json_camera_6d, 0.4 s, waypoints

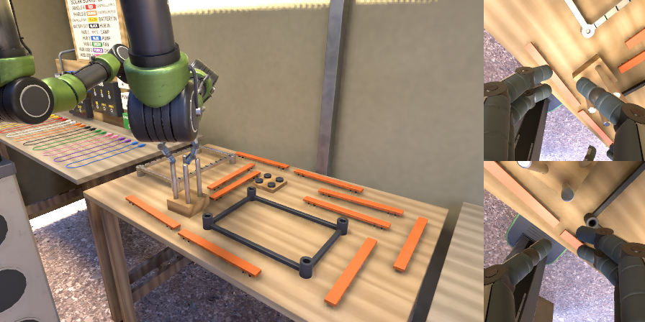R -177 -8 922, 1 92 38, 99 -6 11, 26, tips 0 -23 146, 12 21 147, -12 21 147. L -301 -104 1064, 1 93 38, 99 -6 12, 26, tips 0 22 145, 12 -21 147, -12 -21 147. Base. Camera 557, -1 -92 -38
{"right": {"position": [-0.177, -0.008, 0.922], "rotation": [-0.129, -0.378, 0.917, 0.992, -0.062, 0.114], "gripper": 0.026, "thumb": [0.000, -0.023, 0.146], "index": [0.012, 0.021, 0.147], "middle": [-0.012, 0.021, 0.147]}, "left": {"position": [-0.301, -0.104, 1.064], "rotation": [-0.134, -0.374, 0.918, 0.991, -0.064, 0.119], "gripper": 0.026, "thumb": [0.000, 0.022, 0.145], "index": [0.012, -0.021, 0.147], "middle": [-0.012, -0.021, 0.147]}, "base": [0.000, 0.000, 0.000]}

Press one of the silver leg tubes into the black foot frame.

{"right": {"position": [-0.176, -0.008, 0.920], "rotation": [-0.129, -0.381, 0.916, 0.992, -0.061, 0.114], "gripper": 0.027, "thumb": [0.000, -0.023, 0.146], "index": [0.012, 0.021, 0.147], "middle": [-0.012, 0.021, 0.147]}, "left": {"position": [-0.300, -0.104, 1.061], "rotation": [-0.134, -0.377, 0.917, 0.991, -0.063, 0.119], "gripper": 0.026, "thumb": [0.000, 0.023, 0.145], "index": [0.012, -0.021, 0.147], "middle": [-0.012, -0.021, 0.147]}, "base": [0.036, 0.040, -0.016]}
